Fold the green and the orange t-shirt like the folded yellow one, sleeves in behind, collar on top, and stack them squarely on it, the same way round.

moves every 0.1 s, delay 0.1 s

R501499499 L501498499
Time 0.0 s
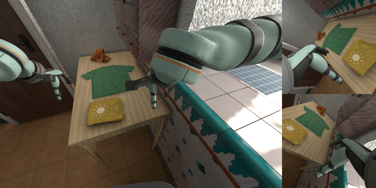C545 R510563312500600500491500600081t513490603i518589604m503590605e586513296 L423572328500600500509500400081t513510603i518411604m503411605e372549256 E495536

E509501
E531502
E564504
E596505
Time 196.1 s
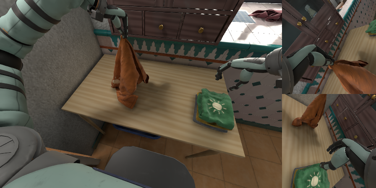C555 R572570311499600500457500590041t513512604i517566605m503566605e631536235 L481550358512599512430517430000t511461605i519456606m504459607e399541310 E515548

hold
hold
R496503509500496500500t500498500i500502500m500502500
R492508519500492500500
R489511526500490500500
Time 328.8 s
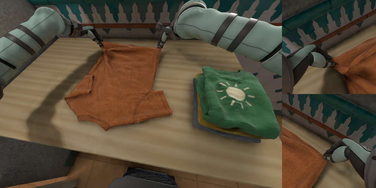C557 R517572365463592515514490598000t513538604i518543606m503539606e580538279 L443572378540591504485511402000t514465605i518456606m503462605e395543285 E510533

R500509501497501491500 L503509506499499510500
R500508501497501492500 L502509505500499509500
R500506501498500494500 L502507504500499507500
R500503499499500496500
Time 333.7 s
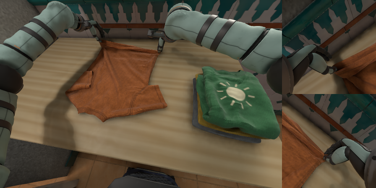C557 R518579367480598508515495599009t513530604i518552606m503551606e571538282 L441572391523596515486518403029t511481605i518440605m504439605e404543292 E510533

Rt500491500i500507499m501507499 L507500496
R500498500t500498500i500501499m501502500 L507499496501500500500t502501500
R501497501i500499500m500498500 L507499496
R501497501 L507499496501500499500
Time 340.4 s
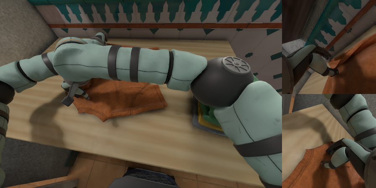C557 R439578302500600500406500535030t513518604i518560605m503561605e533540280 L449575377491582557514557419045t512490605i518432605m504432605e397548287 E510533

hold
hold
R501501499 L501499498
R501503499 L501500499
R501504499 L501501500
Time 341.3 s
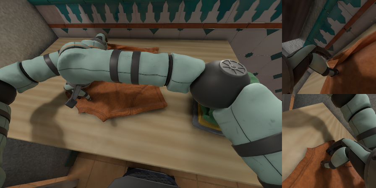C557 R439581302499600500406500535030t513518604i518560605m503560605e534541280 L449576378491582557514557419045t512490605i518432605m504432605e397548287 E510533

L499498508
Rm500500501 L498498510
Ri500500501 L498498511
L498498510
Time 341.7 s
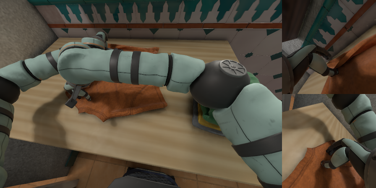C557 R439581302500600500406500535030t513518604i518560605m503560605e533541280 L448576382491582556514557419045t512490605i518432605m504432605e399549288 E510533

L498498509
Rt500500501m500501500 L499497505
hold
L501498499
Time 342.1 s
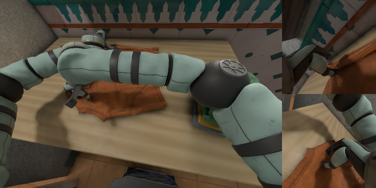C557 R439581302499600500406499535030t513518605i518560606m503560605e533541280 L447576386491582556514557419045t512490605i518432605m504432605e400549289 E510533

hold
Ri500501499 L501498499
hold
hold
R500500498t500500499 L499498500
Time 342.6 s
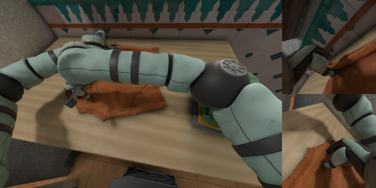C557 R439581302500600500406500535030t513518605i518561605m503561605e533541280 L447576386491582557514557419045t512490605i518432605m504432605e400549289 E510533

R500500496 L497498501
R500500495 L495497502
R499499495i500499501 L494497502
R499499494 L495497503
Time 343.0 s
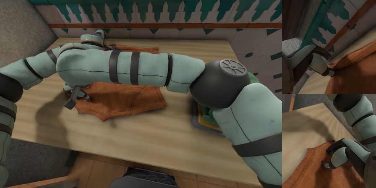C557 R439581301500600500406500535030t512518604i518561605m503561605e533541280 L445576387491582557514557419045t512490605i518432605m504432605e400549289 E510533

R499499493 L495497503
R499499492 L497497503
R499499492 L498498504
R499499492 L498498504
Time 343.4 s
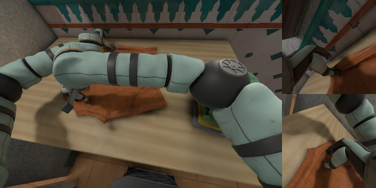C557 R438581298499600500406499535030t512518604i518560606m503561605e533541280 L443576389491582557514557419045t512490605i518432605m504432605e400549289 E510533

R499500491i500500499m501500500 L499498504
R499500490 L499498504
R499499490t501499500i500501499 L499498504t501499500
R498499491t501499501i500501500 L500498505
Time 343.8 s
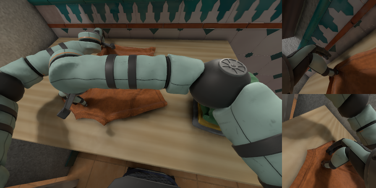C557 R437581295499600500406499535029t512518604i518560605m504561605e533540280 L442576391491582557514557419046t512490605i518432605m504432605e401549290 E510533

R498499491 L500498505e508498505
R499499491 L500498505
R499499491t502500500m499500500 L501497504
R499499491 L502498504
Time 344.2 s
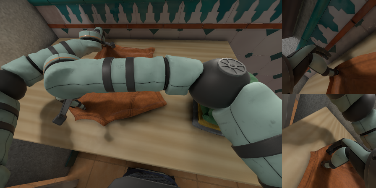C556 R436581292500600500406500535030t511518605i518561605m504561605e532540280 L442576394491582556514557419046t512491605i518432605m504432605e403548291 E510533

R499499492 L501498503t501498499
Rt503499500 L501498501
R500499497i500500501 Lt501497499
L500498499
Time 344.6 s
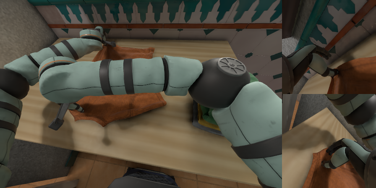C556 R436581290500600500406500535030t512518604i518561605m503561605e532539279 L443576395491582556514557419046t513490604i518432605m504432605e404548292 E510533

Rt503499501
Lt500499501
Lt500500501
R501499499i501500500 L500496499
R501493499 L500488500
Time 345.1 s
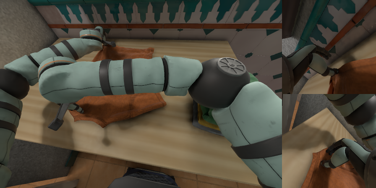C556 R436581290500600500406500535030t513518605i517561606m503561605e532539279 L442576396491582557514557419044t513489604i518432605m504432605e404548292 E510533

R502486499 L499479502499501500500
R503482499t500500499 L497478501496504498500
R504481498499501501500t498501499i499500499 L495483499493508496500t500501500
R506480499497502503500 L493485498491509495500
